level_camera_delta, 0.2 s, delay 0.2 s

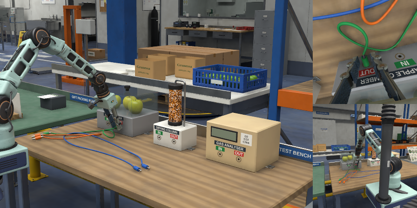R -202 599 2116, 28 92 29, -74 1 68, 32. Base. Camera 651, 0 22 97, 100 0 0

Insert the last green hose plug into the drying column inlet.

R490474490499498500500
